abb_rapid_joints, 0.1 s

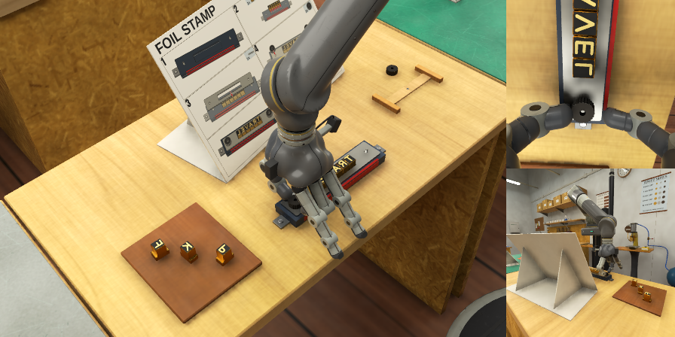R joints -20 69 46 88 135 -59 101, 446 467 30, 1 0 -100, -100 -6 -1, 31, tips 0 -31 159, 30 122 160, 0 24 160, -30 124 157. Torso joints 912. Camera -110 920 882, 58 -38 -72, -60 -79 -7
MoveAbsJ [-19.6,68.6,45.9,88.4,134.9,-58.7,100.8], vmax, fine, tool0;
g_MoveTo 31.2;
Set_thumb [0.0,-30.9,159.2];
Set_index [30.3,121.8,159.6];
Set_middle [0.0,23.6,159.8];
Set_ring [-30.3,124.3,157.3];
Set_torso [912.4];

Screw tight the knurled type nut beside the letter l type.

MoveAbsJ [-18.2,68.7,45.8,88.7,135.2,-58.7,99.5], vmax, fine, tool0;
g_MoveTo 27.7;
Set_thumb [0.0,-26.5,157.7];
Set_index [30.3,125.3,156.1];
Set_middle [0.0,24.1,160.0];
